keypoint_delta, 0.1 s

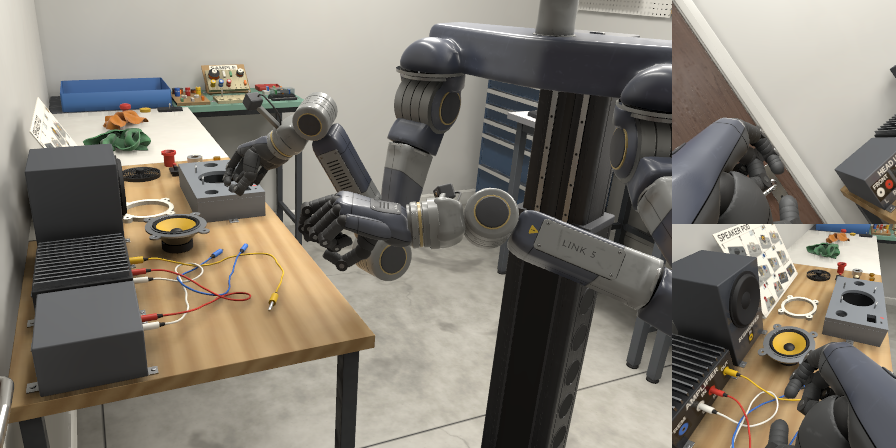R -197 393 1116, -53 82 -23, -40 0 91, 12, tips 18 28 107, 17 66 108, 6 44 74, -10 40 66, -21 39 60. L -22 352 762, -70 71 8, 71 70 -2, 12, tips 18 -28 106, 18 -66 108, 6 -44 74, -10 -40 66, -21 -39 60. Base. Camera 613, 1 38 93, 100 -3 0

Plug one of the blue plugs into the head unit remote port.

R500500500502500496498499504t500500500i500500500m500500500r500500500l500501500 L497518498539515543531525533t500500500i500500500m500500500r500500500l500500499 B500500500
